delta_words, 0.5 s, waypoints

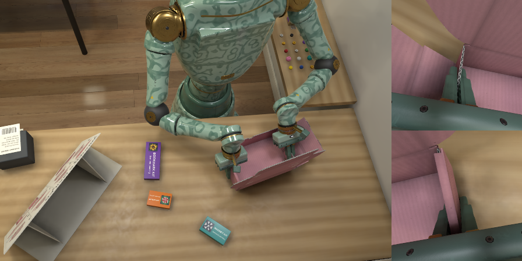R 216 1221 386, 13 93 -35, -93 -1 -37, 13. L 449 1197 448, 25 73 -64, -93 0 -36, 2. Base. Camera 1243, 6 91 42, 100 -7 0

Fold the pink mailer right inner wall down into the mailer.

R down 12 near 1 tipnear 1 L near 1 tipnear 1 tipright 1 close 2 B500500500
